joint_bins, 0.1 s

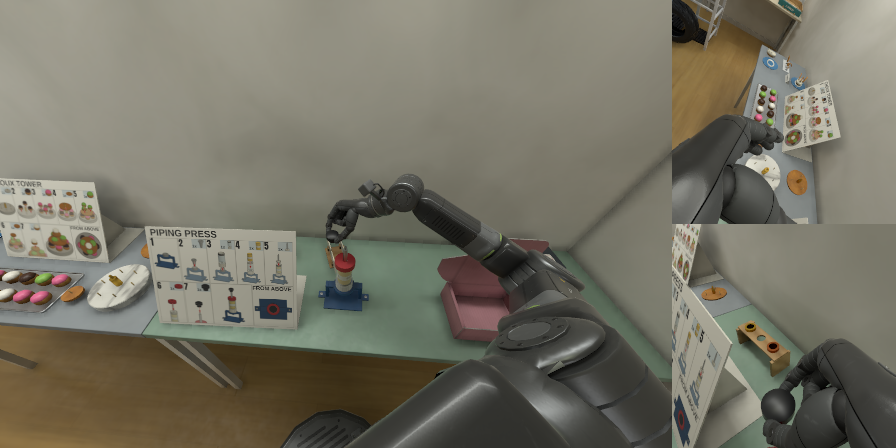R joints 24 58 -17 113 76 -61 37, 452 -239 254, -4 57 -82, 100 8 0, 17, tips 16 25 124, 14 69 125, 6 45 63, -10 42 56, -22 42 51. L joints -7 134 23 123 -111 55 -8, 494 301 543, 83 -37 -43, -29 -93 23, 96, tips 15 12 123, 21 -106 124, 4 -106 125, -13 -107 122, -28 -104 102. Torso joints 385. Base. Head -28 42. Camera 64 -40 684, 66 -35 -67, -47 -88 0

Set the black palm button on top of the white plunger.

115 139 140 137 135 133 130 3 128 128 128 128 128 128 128 128 128 128 128 128 128 128 128 128 128 128 128 128 128 128 255 128 128 128 128 128 128 128 128 128 128 128 128 128 128 128 128 128 128 128 128 128
